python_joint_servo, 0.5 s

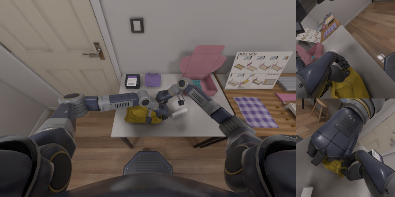R joints 41 49 -79 75 80 -71 -65, 475 -93 852, 0 -1 -100, 1 100 -1, 0, tips 16 41 123, 24 55 125, 7 54 125, -10 43 56, -22 42 51. L joints 19 60 -100 86 74 -44 -24, 378 -89 852, 0 1 -100, 0 100 1, 1, tips 17 -41 123, 24 -59 125, 7 -57 125, -10 -43 56, -22 -42 51. Torso joints 637. Base. Head 0 56. Camera 105 -1 1486, 56 0 -83, 0 -100 0
right.servo_j([0.713, 0.848, -1.374, 1.313, 1.394, -1.233, -1.134])
right.gripper.move(0.000)
right.move_thumb(0.016, 0.041, 0.123)
right.move_index(0.024, 0.055, 0.125)
right.move_middle(0.007, 0.054, 0.125)
right.move_ring(-0.010, 0.043, 0.056)
right.move_little(-0.022, 0.042, 0.051)
left.servo_j([0.328, 1.040, -1.754, 1.504, 1.288, -0.775, -0.420])
left.gripper.move(0.001)
left.move_thumb(0.017, -0.041, 0.123)
left.move_index(0.024, -0.059, 0.125)
left.move_middle(0.007, -0.057, 0.125)
left.move_ring(-0.010, -0.043, 0.056)
left.move_little(-0.022, -0.042, 0.051)
torso.move(0.637)
base.move(0.000, 0.000, 0.000)
head.move(0.000, 0.978)

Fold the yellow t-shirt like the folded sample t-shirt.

right.servo_j([0.705, 0.854, -1.367, 1.325, 1.394, -1.238, -1.115])
right.move_thumb(0.017, 0.058, 0.117)
right.move_index(0.022, 0.046, 0.122)
right.move_middle(0.006, 0.046, 0.120)
right.move_ring(-0.010, 0.042, 0.056)
right.move_little(-0.021, 0.041, 0.051)
left.servo_j([0.344, 1.048, -1.750, 1.522, 1.295, -0.789, -0.421])
left.gripper.move(0.000)
left.move_thumb(0.017, -0.057, 0.117)
left.move_index(0.022, -0.047, 0.121)
left.move_middle(0.005, -0.048, 0.120)
left.move_little(-0.021, -0.042, 0.051)
